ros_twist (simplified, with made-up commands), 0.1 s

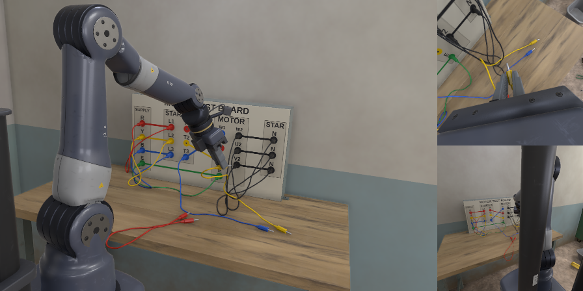R 484 -161 194, 37 -35 -86, -60 -80 8, 12. Base. Camera -459 -458 503, 92 30 -25, 32 -94 5

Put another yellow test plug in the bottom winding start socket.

twist: {linear: {x: 0.054, y: 0.080, z: 0.152}, angular: {x: -0.03, y: 0.07, z: 0.70}}
gripper: {position: 0.000}
cmd_vel: {linear: {x: 0.000, y: 0.000}, angular: {z: 0.00}}
